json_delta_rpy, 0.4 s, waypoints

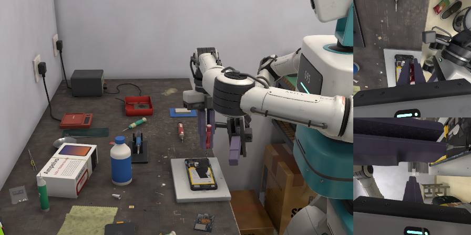R 311 -11 86, 15 99 -5, -16 -3 -99, 0. L 382 -128 73, -4 12 -99, -94 -35 0, 11. Base. Camera 432 973 646, 3 -91 -41, -100 -4 1

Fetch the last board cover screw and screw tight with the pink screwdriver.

{"right": {"position": {"x": 0.1, "y": -0.1, "z": -0.1}, "rotation": {"roll": -0.1, "pitch": 0.1, "yaw": 0.0}}, "left": {"position": {"x": -0.1, "y": 0.6, "z": 4.2}, "rotation": {"roll": 0.0, "pitch": 0.0, "yaw": 7.0}, "grip": 0.00}}
